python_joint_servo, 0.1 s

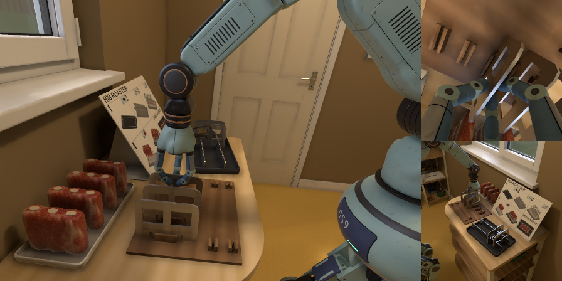R joints 4 36 94 1 42 -95, 521 -36 103, 0 1 -100, -1 100 1, 12, tips 0 -13 147, 13 8 146, -12 7 147. Torso joints 277. Base. Camera 445 455 435, -1 -92 -40, -99 -4 10
arm.servo_j([0.069, 0.632, 1.639, 0.022, 0.734, -1.660])
arm.gripper.move(0.012)
arm.move_thumb(0.000, -0.013, 0.147)
arm.move_index(0.013, 0.008, 0.146)
arm.move_middle(-0.012, 0.007, 0.147)
torso.move(0.277)
base.move(0.000, 0.000, 0.000)

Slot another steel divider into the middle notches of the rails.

arm.servo_j([0.069, 0.635, 1.640, 0.022, 0.728, -1.661])
arm.gripper.move(0.003)
arm.move_thumb(0.000, -0.008, 0.147)
arm.move_index(0.009, 0.005, 0.146)
arm.move_middle(-0.007, 0.004, 0.147)
